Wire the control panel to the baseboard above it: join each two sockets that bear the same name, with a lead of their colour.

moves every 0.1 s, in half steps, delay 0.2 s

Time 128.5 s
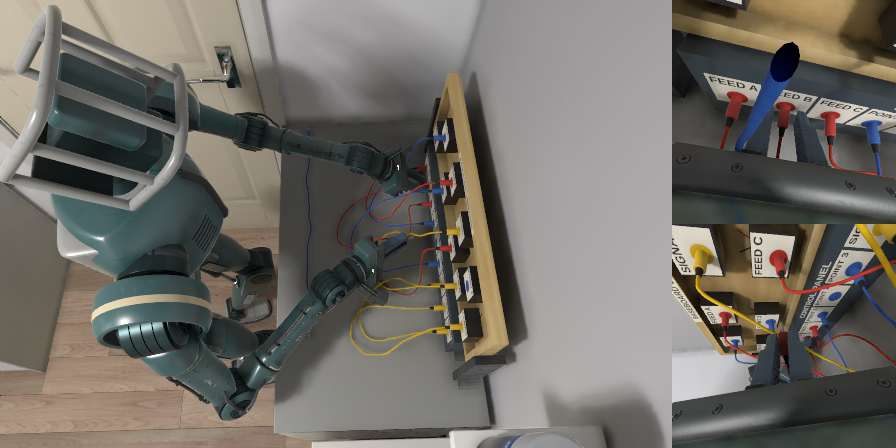C565 R534752356579521558501594466011e438762275 L553778408579561500501500400025e439752434

R486500502 L441486500
R473500506 L427486500
R479500505e498496486 L447492499
Re529484462
R502500500e545474451
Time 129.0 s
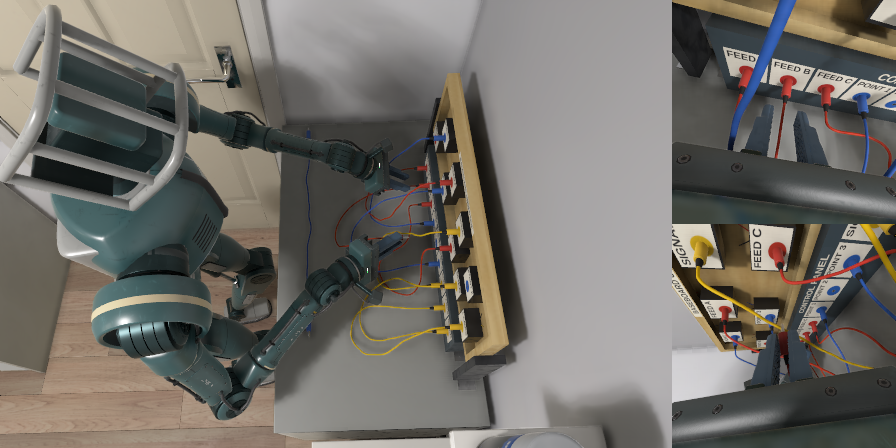C565 R530752357579521558501594466011e436762275 L540775408579561500501500400025e430754437

Re548470453
R498500500e548468455
R498502500e547466459
R500502500500498502500e549462463
Re550458466
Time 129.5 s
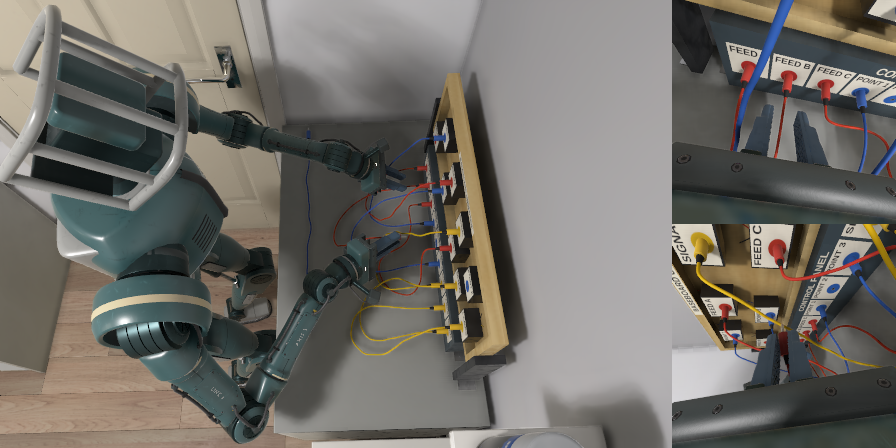C565 R530752357579520558501594466011e446756264 L539776408579561500501500400025e428755438

Re552456470
Re551454474
R498500502e548452480 L498500500500498500508
R472500508e526472490 L469496501500496500500
R439500516e496504501 L427490500500494500500
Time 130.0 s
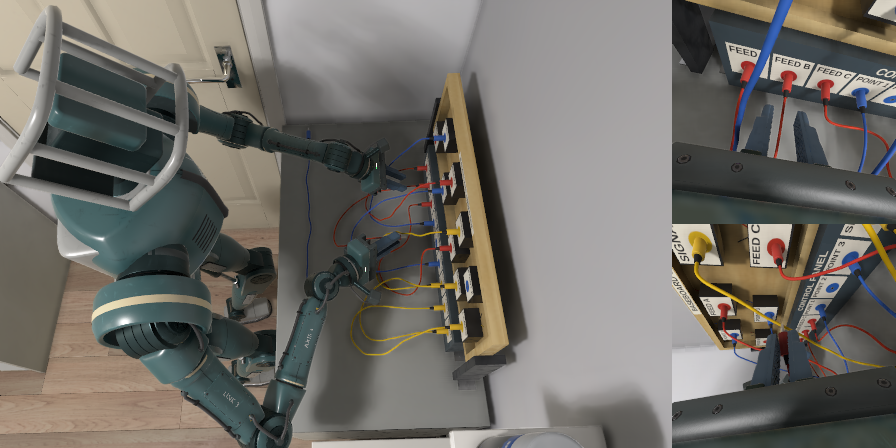C565 R530752357579521558501594466011e459745255 L539776408579561501501500400025e428755438

R431500539e488528526 L402480504500486498500e422520503
R447498562 L401472508500478498500e425520490
R470500584 L408472517500472500500
R488500597 L414474528500468500500
R497500605 L423484548500466500500
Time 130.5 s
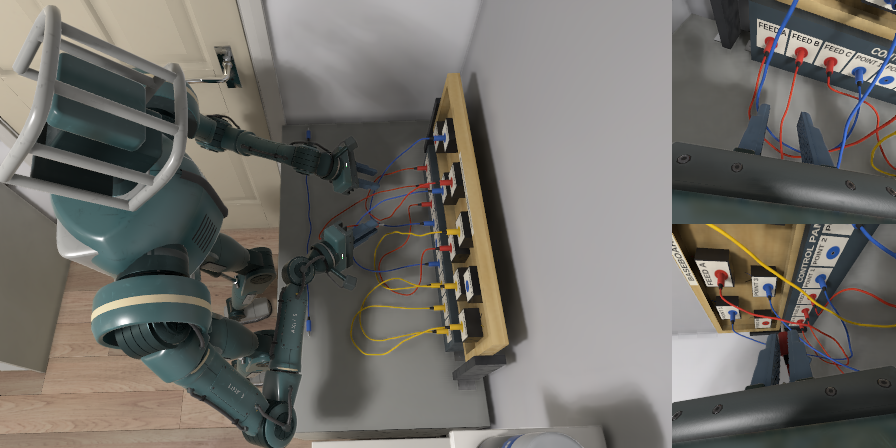C565 R517752367579521558501594466011e461746259 L518771409579560511514500401033e413758438

R498500607 L434498568500466500500e441500498
R498498607 L444508584500466500500e440494504
R496498607 L448514593500466500500e443488511
R499500605 L449516597502466500500e447486514
R501500602500500502500 L447516597502466500500
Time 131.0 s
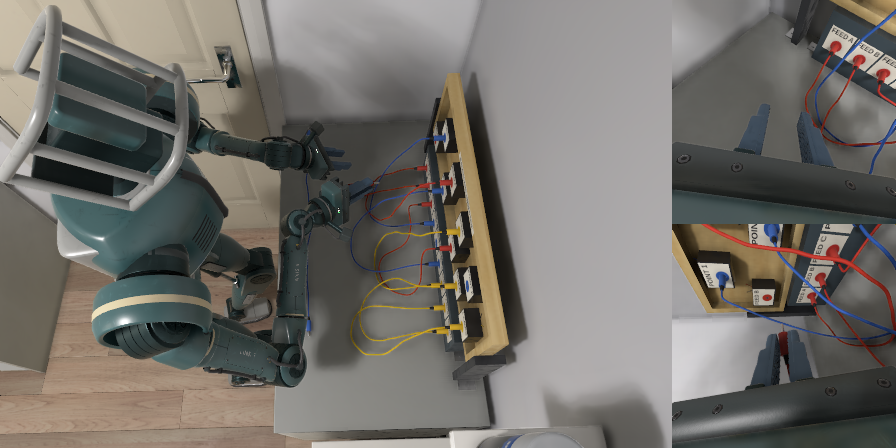C565 R516752396579520558501594466011e465753288 L499769426572560534543499410033e397759438

R516500588 L450514593500468500500
R533500572e519468570 L453514588500468500500
R559502550e532460550 L465512567502476500500
R582502532e533458536 L476508545502484500500
R595500516e530462527 L488504524500490500500
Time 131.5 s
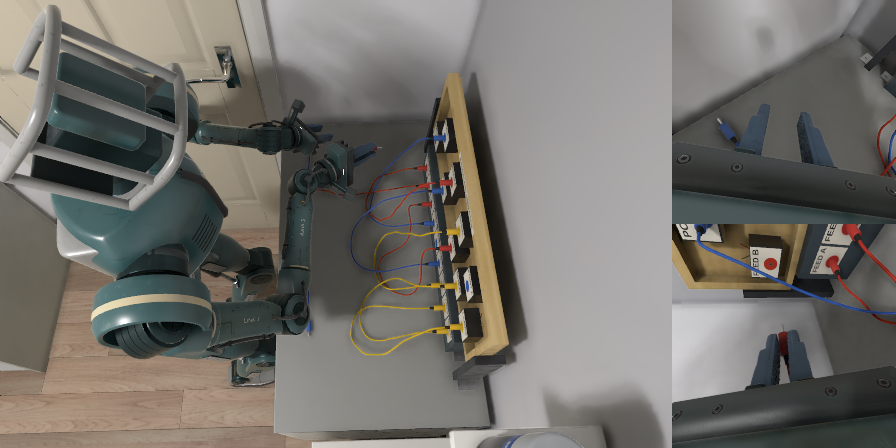C565 R520751420579521558500594466011e467748313 L486773451559560554568499427033e383754442

R594500507e529462523
R585500504e525466520
R571500500e519470519
R553500499e514478514
R533500497e509484510
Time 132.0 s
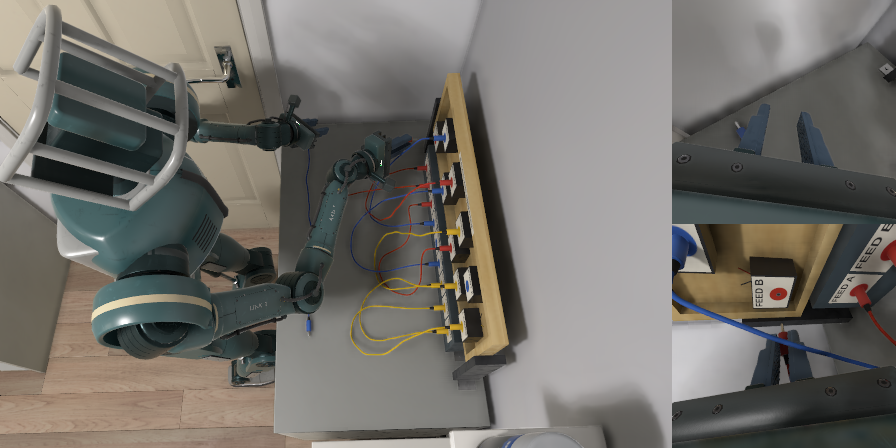C565 R544752424579521558500594465011e474738321 L484774455555560557572500431033e381754442

R516500499
hold
hold
hold
R500502498
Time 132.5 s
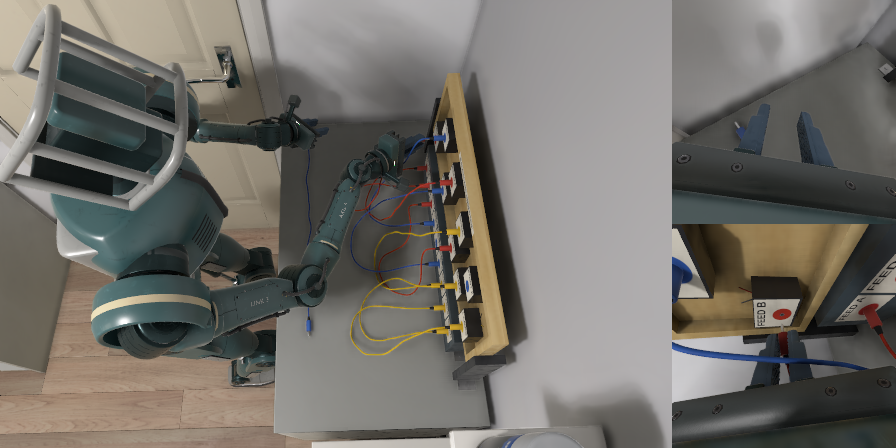C565 R550751424579521558500594466011e476734324 L484774455555560557572500431033e381754442

hold
hold
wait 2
R506502501
R512502502500500498500
R512500502
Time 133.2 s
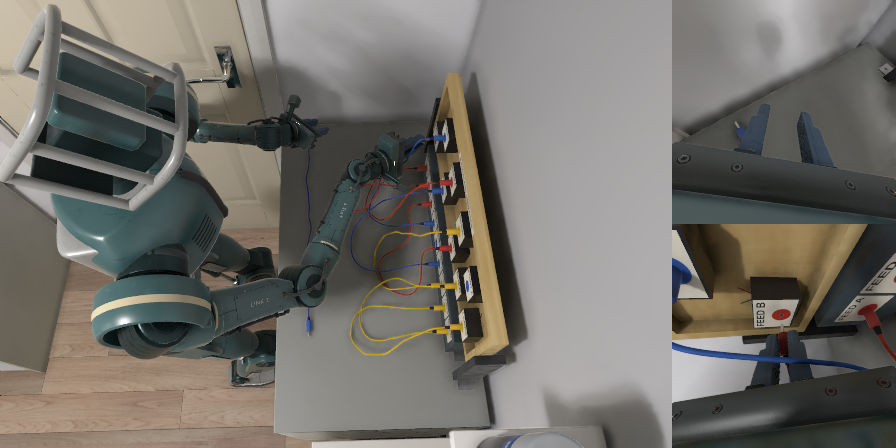C565 R550752424579521558500594466011e476734324 L484774455555560557572500431033e381754442

R510500500
R512500500
R512500500
R510500500
R511500498
